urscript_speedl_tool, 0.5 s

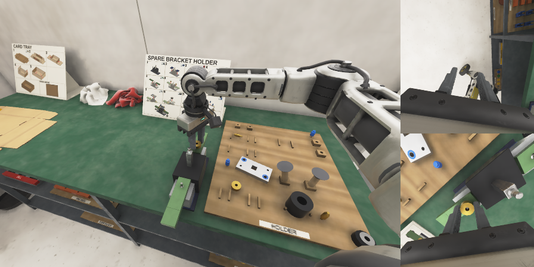R -11 355 374, 0 100 0, -66 0 -75, 28. L -501 279 -5, 0 100 0, 61 0 79, 44. Base. Head -20 40. Camera 1257, 0 65 76, 100 0 0

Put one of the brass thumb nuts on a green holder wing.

speedl(in_tool([0.000, 0.000, 0.005, 0.00, 0.00, 0.00]), a=5) # right
rq_move(211) # right
speedl(in_tool([0.000, 0.000, 0.000, 0.00, 0.00, 0.00]), a=5) # left
rq_move(154) # left
set_base([0.000, 0.000, 0.000])
set_head([0.00, 0.00])
